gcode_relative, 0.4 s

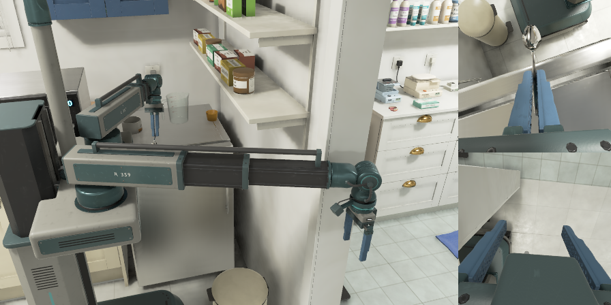R 748 -424 924, 0 0 -100, 0 -100 0, 80. L 251 476 942, -8 -36 -93, -97 25 -1, 6. Camera 188 -1194 1706, 21 86 -47, 97 -25 -1

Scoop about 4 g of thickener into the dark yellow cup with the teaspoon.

T2 G91 G1 X-32.8 Y26.7 Z0.4 A0.0 B0.1 C-25.3 S4.2
